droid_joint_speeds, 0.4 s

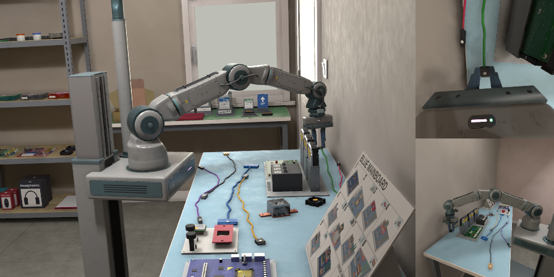R joints -36 64 -1 46 -3 68 108, 643 400 66, 7 -4 -100, -95 -32 -5, 21. Torso joints 540. Base. Camera 755 -1696 571, -26 94 -22, 97 25 -5

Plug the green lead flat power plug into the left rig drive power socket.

[-0.14, -0.39, -0.05, 0.56, -0.43, -0.43, -0.74, 1.00, 0.000, 0.000, 0.000, 0.000]
